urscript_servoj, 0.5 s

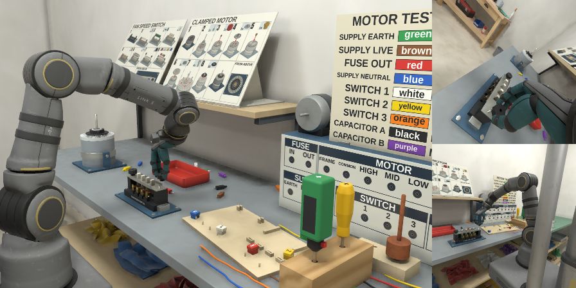R joints -25 9 -27 106 44 71 -104, 422 109 107, 0 0 -100, 7 100 0, 18, tips 13 23 104, 21 53 106, 5 53 105. Torso joints 413. Base. Camera -135 -810 442, 61 76 -23, 78 -63 0
servoj([-0.4400, 0.1484, -0.4675, 1.8481, 0.7596, 1.2339, -1.8081])
rq_move(199)
set_thumb([0.013, 0.023, 0.104])
set_index([0.021, 0.053, 0.106])
set_middle([0.005, 0.053, 0.105])
set_torso([0.413])
set_base([0.000, 0.000, 0.0000])

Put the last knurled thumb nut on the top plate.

servoj([-0.5354, 0.1761, -0.5549, 1.8344, 0.7783, 1.2746, -1.8597])
rq_move(246)
set_thumb([0.015, 0.043, 0.098])
set_index([0.019, 0.043, 0.102])
set_middle([0.005, 0.044, 0.101])
set_base([0.000, 0.000, 0.0003])
